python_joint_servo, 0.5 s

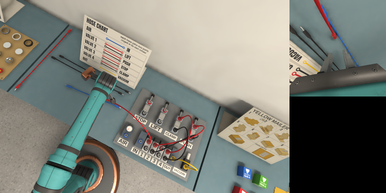R joints -25 -8 112 13 74 -72, 510 259 80, -5 21 -98, -100 -6 4, 33. Base. Camera 369 -26 961, 33 9 -94, 68 -72 17
arm.servo_j([-0.432, -0.142, 1.949, 0.224, 1.295, -1.251])
arm.gripper.move(0.033)
base.move(0.000, 0.000, 0.000)

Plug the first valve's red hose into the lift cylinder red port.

arm.servo_j([-0.387, -0.150, 2.002, 0.227, 1.258, -1.300])
